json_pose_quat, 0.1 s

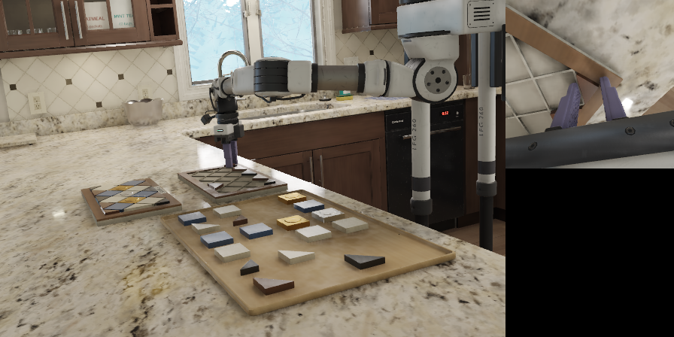R 513 -536 29, 0 0 -100, -77 -64 0, 28. Base. Camera 1201 925 348, -45 -87 -21, -88 48 -9
{"arm": {"position": [0.513, -0.536, 0.029], "rotation": [0.001, 0.906, -0.424, -0.001], "gripper": 0.028}, "base": [0.000, 0.000, 0.000]}

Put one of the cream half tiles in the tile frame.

{"arm": {"position": [0.513, -0.536, 0.034], "gripper": 0.038}}
